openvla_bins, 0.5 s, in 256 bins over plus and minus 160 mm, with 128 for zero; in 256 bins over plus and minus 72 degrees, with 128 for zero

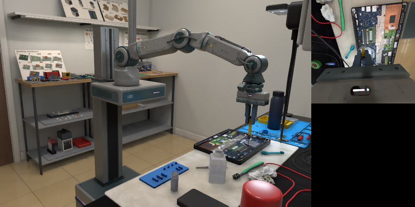R 378 70 949, -1 98 22, -72 -16 68, 10. Base. Camera 409, 2 -97 -23

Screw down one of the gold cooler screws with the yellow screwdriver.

130 128 127 129 40 108 0 128 128 128
